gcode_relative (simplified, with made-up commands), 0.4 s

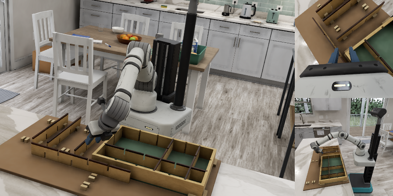R 665 134 134, -15 -55 -82, -93 36 -7, 34. Base. Camera 1666 880 835, -82 -44 -38, -50 86 11

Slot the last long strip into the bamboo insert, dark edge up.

G91 G1 X18.8 Y-20.7 Z-1.1 A-2.4 B2.4 C16.3 S33.6
